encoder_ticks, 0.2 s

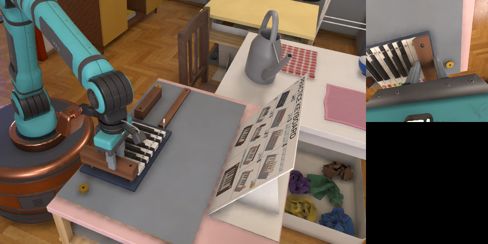R joints 21 15 88 0 77 152, 760 -262 93, 0 0 -100, 13 -99 0, 33. Camera 1153 -713 731, -32 70 -64, 88 47 8
2283,2221,3049,2050,2920,3778,33

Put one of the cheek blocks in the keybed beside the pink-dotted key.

2283,2222,3056,2050,2913,3778,24
